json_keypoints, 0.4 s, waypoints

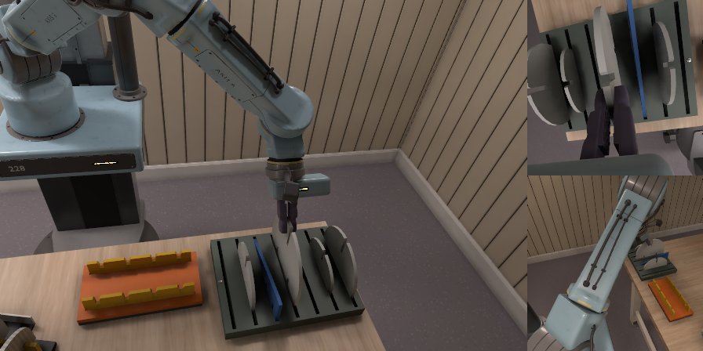R 490 470 139, 52 0 -86, 1 -100 0, 5. Camera 896 280 641, -71 24 -66, 23 97 10
{"arm": {"points": [428.0, 469.6, 242.1, 489.9, 482.4, 139.4, 490.1, 457.4, 139.4]}}

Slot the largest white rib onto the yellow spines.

{"arm": {"points": [422.7, 401.6, 305.2, 484.6, 411.7, 202.3, 484.7, 391.7, 202.4]}}
